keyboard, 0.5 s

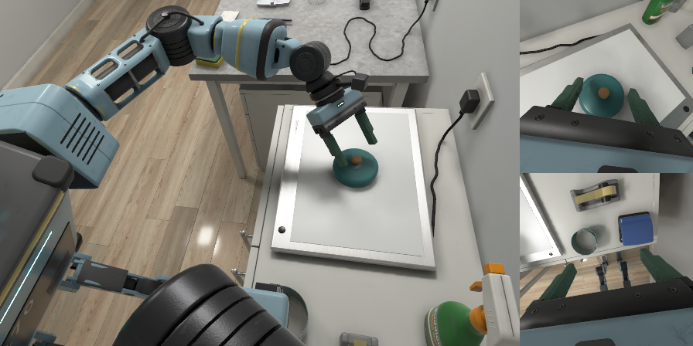R -44 375 5, 0 100 0, -17 0 -99, 110. L 137 546 409, 42 71 -57, -80 0 -59, 77. Camera 638, -11 82 56, 99 13 0

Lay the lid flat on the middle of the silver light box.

L> a13 r56 w18 z33
